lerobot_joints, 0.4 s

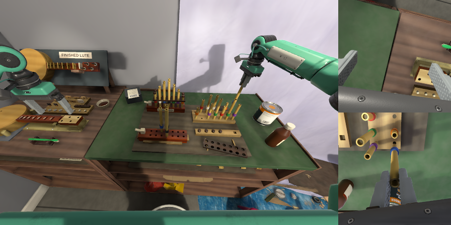R joints 103 44 -99 59 -83 94 -82, 732 -438 1173, 0 0 -100, 99 13 0, 14. L joints 102 79 -85 110 98 -105 32, 481 467 1201, 0 0 -100, 0 100 0, 110. Torso joints 728. Base. Camera 138 0 1523, 72 0 -70, -1 -100 0
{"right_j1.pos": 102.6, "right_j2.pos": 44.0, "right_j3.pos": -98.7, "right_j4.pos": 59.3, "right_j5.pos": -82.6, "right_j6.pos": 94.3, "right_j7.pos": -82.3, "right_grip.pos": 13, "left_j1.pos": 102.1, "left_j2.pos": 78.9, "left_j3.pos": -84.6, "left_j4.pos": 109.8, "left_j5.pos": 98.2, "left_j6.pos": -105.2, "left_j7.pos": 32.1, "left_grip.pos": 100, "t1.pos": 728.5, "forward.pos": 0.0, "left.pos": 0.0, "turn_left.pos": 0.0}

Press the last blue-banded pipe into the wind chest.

{"right_j1.pos": 107.8, "right_j2.pos": 41.2, "right_j3.pos": -96.7, "right_j4.pos": 57.4, "right_j5.pos": -81.6, "right_j6.pos": 101.0, "right_j7.pos": -85.1, "right_grip.pos": 0, "left_j1.pos": 102.1, "left_j2.pos": 78.9, "left_j3.pos": -84.6, "left_j4.pos": 109.8, "left_j5.pos": 98.2, "left_j6.pos": -105.3, "left_j7.pos": 32.1, "left_grip.pos": 100, "t1.pos": 728.5, "forward.pos": 0.0, "left.pos": 0.0, "turn_left.pos": 0.0}
